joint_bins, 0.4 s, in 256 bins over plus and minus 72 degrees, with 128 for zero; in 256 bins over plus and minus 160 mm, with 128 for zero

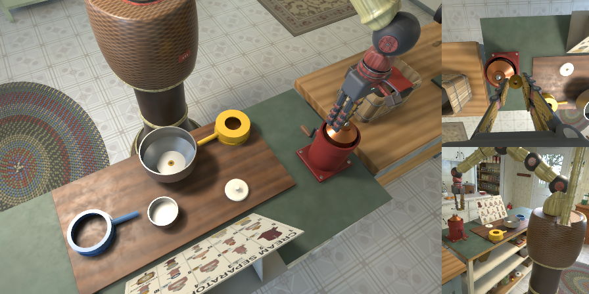R joints -2 56 2 67 0 56 -158, 796 20 266, -1 -1 -100, -35 -94 1, 31. Torso joints 464. Base. Camera 847 -585 907, -32 42 -85, 76 64 3

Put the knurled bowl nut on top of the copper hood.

123 133 126 120 128 132 132 1 128 128 128 128
